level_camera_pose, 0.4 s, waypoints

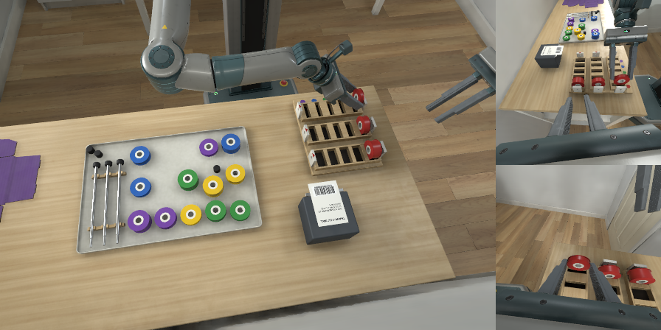R 338 714 574, 73 68 11, 15 0 -99, 54. L 499 620 450, -63 74 -22, -32 1 95, 28. Base. Camera 786, 2 90 43, 100 -2 0
R585679393573568511515500401054 L625655363437574478468501595028 B500500500

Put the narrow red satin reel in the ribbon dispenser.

R584680393573568511515500401044
